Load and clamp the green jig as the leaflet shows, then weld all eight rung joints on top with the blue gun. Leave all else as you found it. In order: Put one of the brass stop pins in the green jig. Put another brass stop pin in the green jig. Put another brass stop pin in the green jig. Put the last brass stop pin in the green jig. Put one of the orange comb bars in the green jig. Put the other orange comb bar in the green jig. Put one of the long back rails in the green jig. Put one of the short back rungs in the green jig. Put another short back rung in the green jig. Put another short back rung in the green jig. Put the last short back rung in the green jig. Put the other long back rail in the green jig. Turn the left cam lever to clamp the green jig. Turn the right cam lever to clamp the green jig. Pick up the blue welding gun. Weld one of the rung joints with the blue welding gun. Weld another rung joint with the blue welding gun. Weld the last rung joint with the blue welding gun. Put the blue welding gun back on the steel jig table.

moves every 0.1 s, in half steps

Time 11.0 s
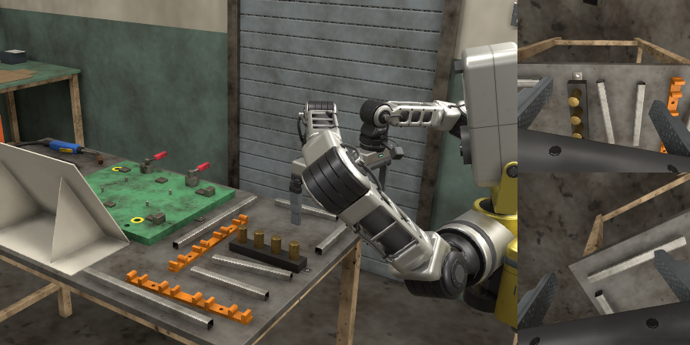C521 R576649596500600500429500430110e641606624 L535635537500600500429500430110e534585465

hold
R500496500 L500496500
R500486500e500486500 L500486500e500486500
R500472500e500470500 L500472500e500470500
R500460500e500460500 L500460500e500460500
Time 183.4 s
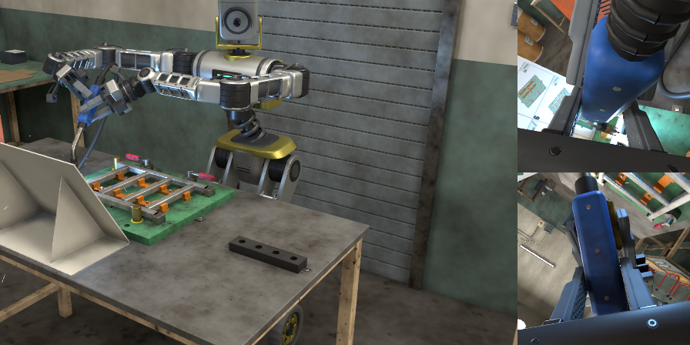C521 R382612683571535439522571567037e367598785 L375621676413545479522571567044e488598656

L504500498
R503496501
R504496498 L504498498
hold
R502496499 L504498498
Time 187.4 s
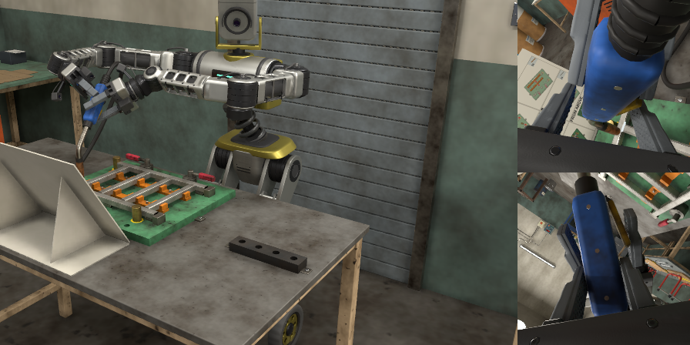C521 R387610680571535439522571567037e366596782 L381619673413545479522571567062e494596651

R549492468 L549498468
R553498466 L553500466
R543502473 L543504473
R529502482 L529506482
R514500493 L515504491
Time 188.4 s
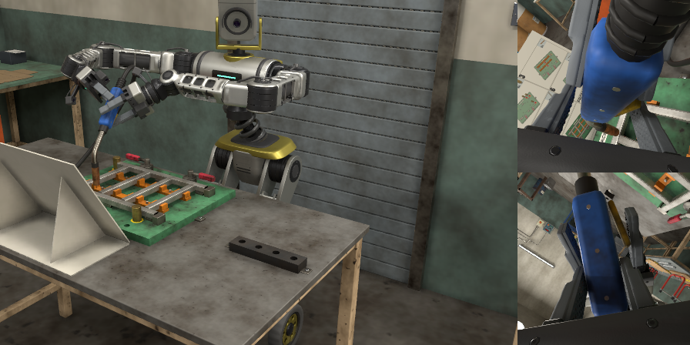C521 R400611671571535439522571567037e366596777 L394620664413545480521571567062e507597645

R498506501 L502508504
R500504500 L500506500
L503502501
R502496499
R502496499 L504500500
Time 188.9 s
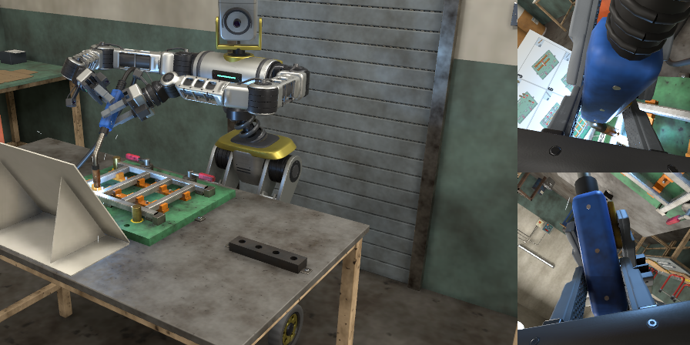C521 R400612671571535439522571567037e366596776 L394621664413545480522571567044e507598644

R502496499
R502496499 L504500500
hold
R501496497 L504498498
R501496497
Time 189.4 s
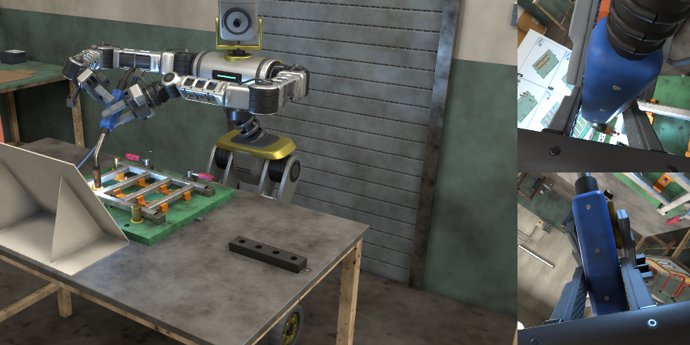C521 R401612671571535439522571567037e366596776 L395621664413545480522571567044e508598644

R502496499 L504500498
R502496499 L504500500
R502496499
R502496499 L504500498
R502496499
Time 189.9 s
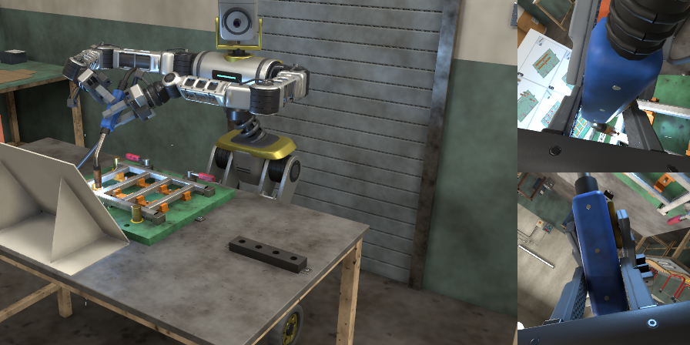C521 R402612670571535439522571567037e366596776 L395622663413545480522571567044e509598644

R504496498 L504500500
L504500500
R502496499 L504500500
R502496499
R502496499 L504498498
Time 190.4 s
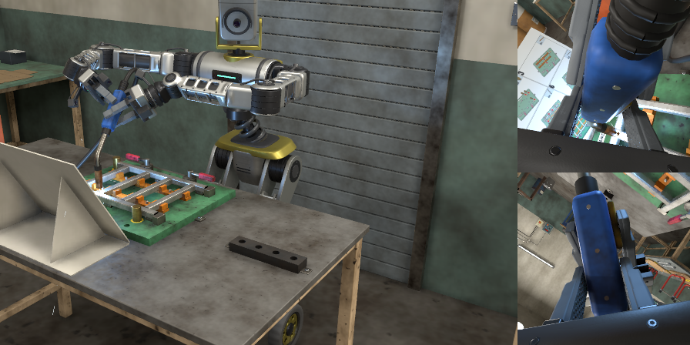C521 R402612670571535439522571567037e366596775 L396622663413545480522571567044e509599644

R502496499
R502496499 L504498498
R502496499 L504500500
R502496499 L504500500
R502496499 L504500500
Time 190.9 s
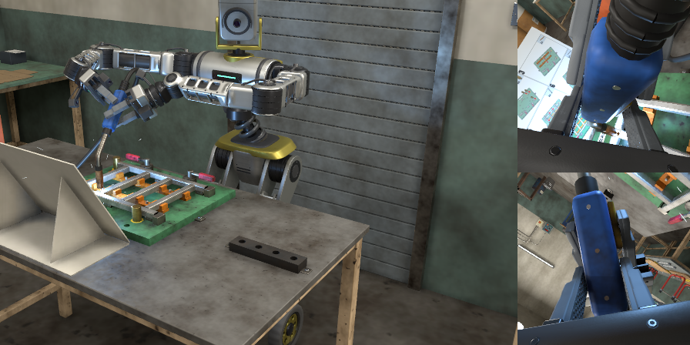C521 R403612670571535439522571567037e366596775 L397621663413545480522571567044e510599643

R502496499 L504500498
R501496497
R501496497 L504500498
R502496499 L504500500
R502496499 L504500500
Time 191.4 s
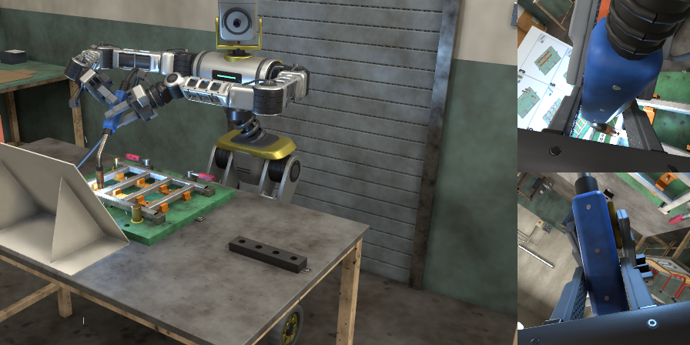C521 R404612669571535439522571567037e366596775 L397622662413545480522571567044e511599643

R502496499
R502496499 L504498498
R504496498
L504498500
R502496499 L504500500
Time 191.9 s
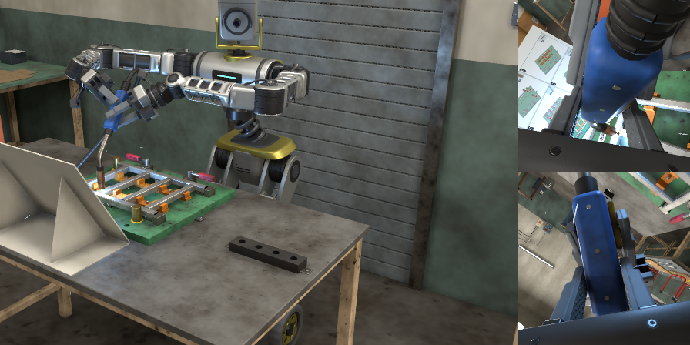C521 R404612669571535439522571567037e366596774 L398621662413545480522571567044e512599643

R502496499
R502496499 L504500498
R502496499
R502496499 L504500500
R502496499 L504500500500500500518
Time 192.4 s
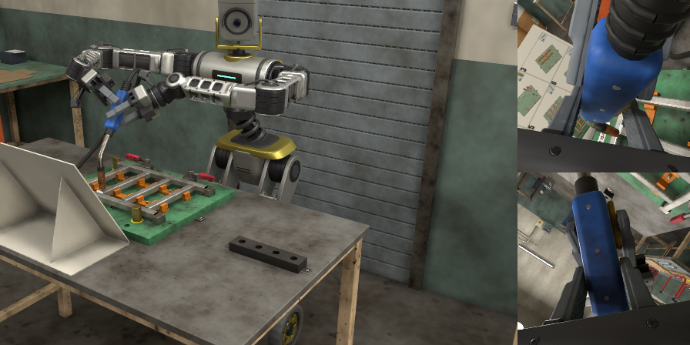C521 R405612668571535439522571567037e366596774 L398621661413545480522571567044e512599643

R502496499
R502496499 L504496498
R502490499 L502490499
R504482498 L503484496e506482499
R515482491500498500500 L516484488500496500500
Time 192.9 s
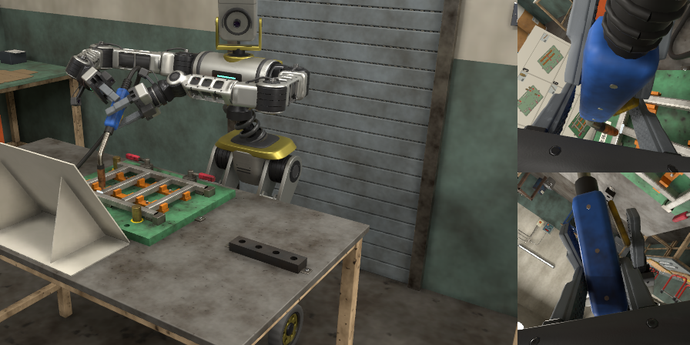C521 R405610668571535439522571567037e366595773 L399620661413545481522571567062e513597642

R531486481500494500500 L532490478500492500500
R542494471497492499500e503486459 L542496471501492502500
R544500471499492498500e504490456 L545502468500492500500
R535502475500492500500 L538504473500492500500
R525502482 L526506481500494500500
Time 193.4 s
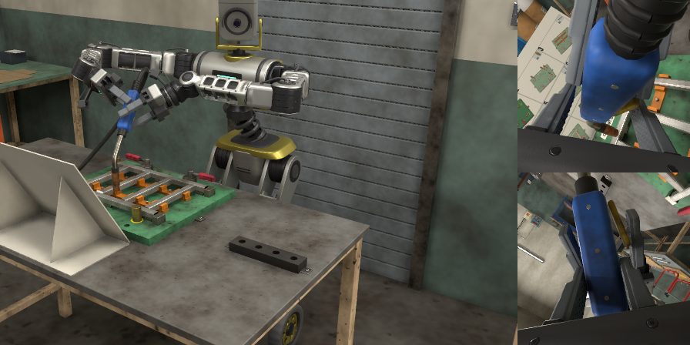C521 R415610660576535445516571568037e367593763 L410619653414545474516571568062e523597640

R514500491 L515504489
R504498500499500498500
hold
hold
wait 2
R500500500 L499504503502498499500
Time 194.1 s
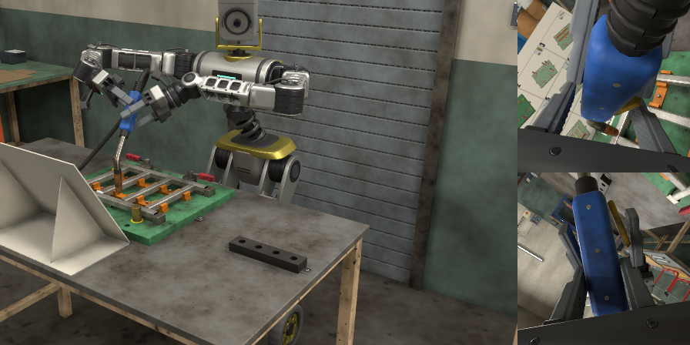C521 R416610660576535445516571568037e367593762 L411620652415545473516571569062e525597640

R500504500 L498508501502498499480
R500506500 L500506500
R502504499 L500504500
L503502501
hold
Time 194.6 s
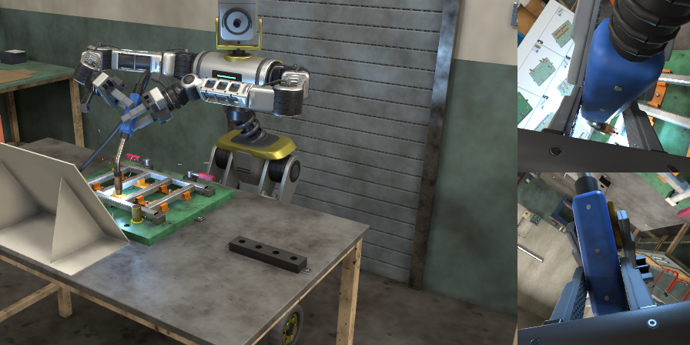C521 R416612660576535445516571568037e367594761 L411621652415545473515570569044e524598640

R504496498 L503500501
L503500501
R504496498 L504500500
hold
R504496498 L502500499
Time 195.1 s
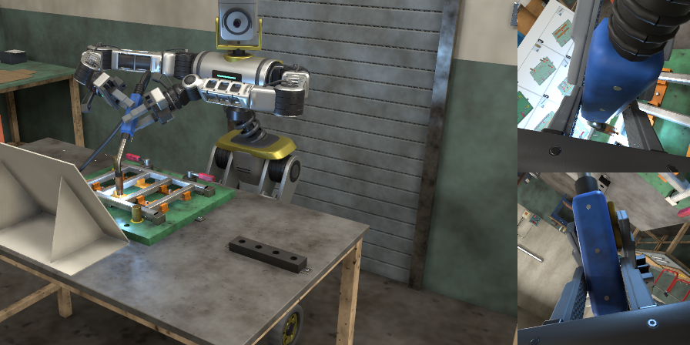C521 R417612659576535445516571568037e367594761 L412621652415545473515571569044e525598640

L502500499
R504494498 L504498498
R504494498
R504496498 L503500501
L503500501
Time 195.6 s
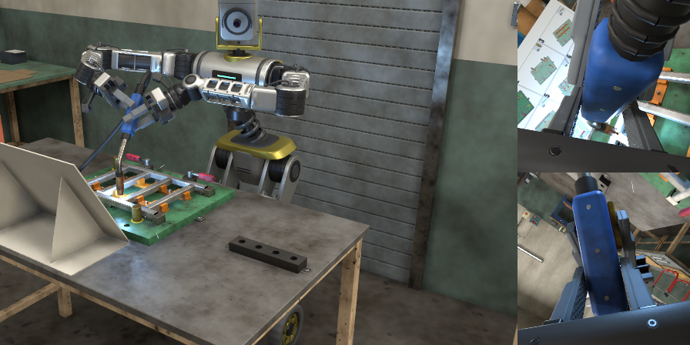C521 R418612659576535445516571568037e367594761 L412621652415545473515571569044e526598640

R504496498 L504500498
hold
R504496498
R504496498 L503500501
R504496498 L504500500
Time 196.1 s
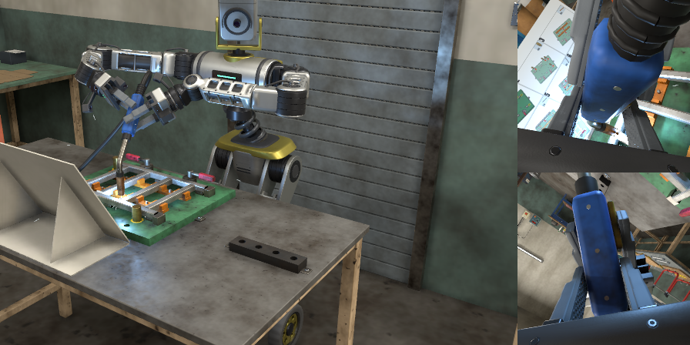C521 R418612659576535445516571568037e367594760 L413621651415545473515571569044e527598640

R504496498
L502500499
R504496498 L502500499
L504500498
R504496498
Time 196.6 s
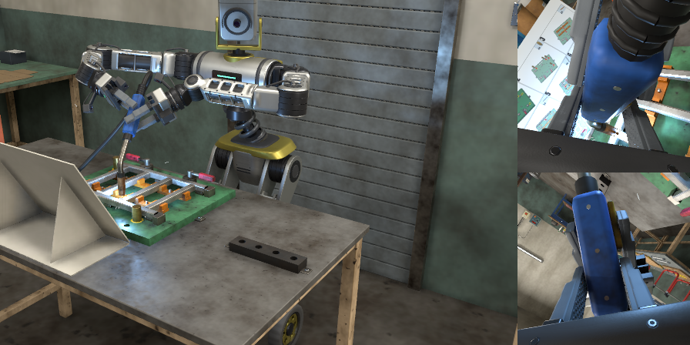C521 R419612658576535445516571568037e367594760 L413621651415545473516571569044e527599640

L503500501
R504496498 L503500501
L504500498
R504496498
L502500499
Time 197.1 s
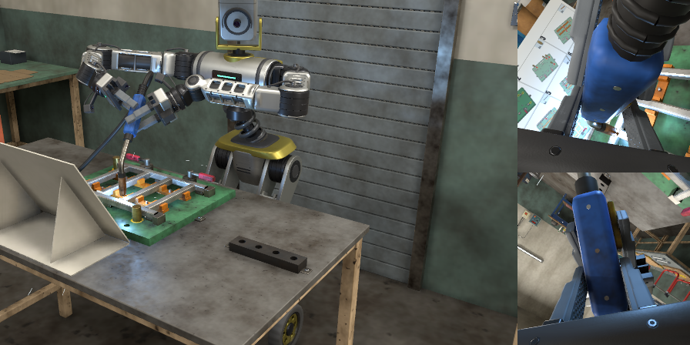C521 R420612658576535445516571568037e367594759 L414621650415545473516571569044e528599640

R504496498 L503500501
L504500500
R504496498
L502500499
R503496496 L502500499
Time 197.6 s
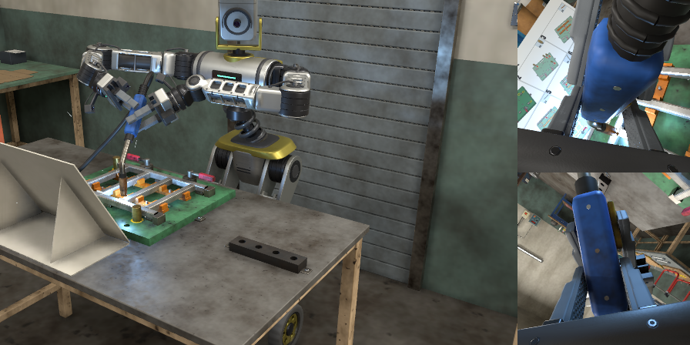C521 R420612657576535445516571568037e367594759 L415621650415545473516571569044e529599639

L504500498
R504496498
R504494498 L503498501
L503498501
R504496498 L502500499
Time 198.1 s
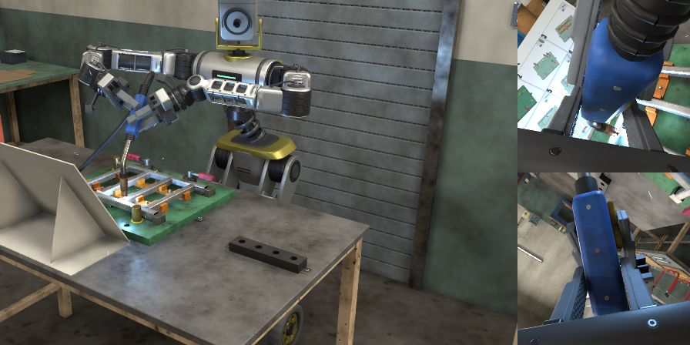C521 R421612657576535446516571569037e367594758 L415621650415545473515571569044e530599639

L502500499500500500518
R504496498 L504500498
R504494498
R502488499 L503492501
R502482499498500501500 L502486499500498500500
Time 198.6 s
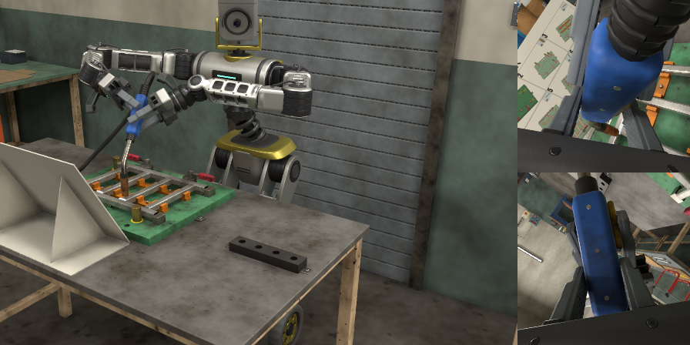C521 R421611656576535445516571568037e368593758 L416621649415545473516571569045e530598639

R508482489498490501500 L511484490500490500500
R517488481500480500500 L523488478500480500500e509486500
R520494473502476499500 L529496468500474500500e511490499
R522500472500476500500 L530502466500472500500
R519502474499480498500 L526504470500476500500
